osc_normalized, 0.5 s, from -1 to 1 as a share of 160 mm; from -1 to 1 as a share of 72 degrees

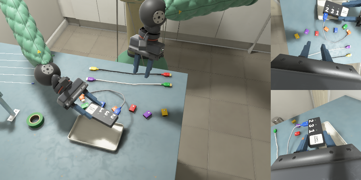R 989 -31 85, 30 82 -48, 94 -34 0, 49. L 859 125 176, 32 -12 -94, -35 -94 0, 36. Camera 1369 194 724, -61 -11 -79, -16 99 -1

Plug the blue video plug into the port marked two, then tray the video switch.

[0.244, -0.112, -0.190, -0.002, 0.003, -0.010, 0.28, -0.044, 0.047, 0.053, 0.000, 0.000, 0.000, 0.35]
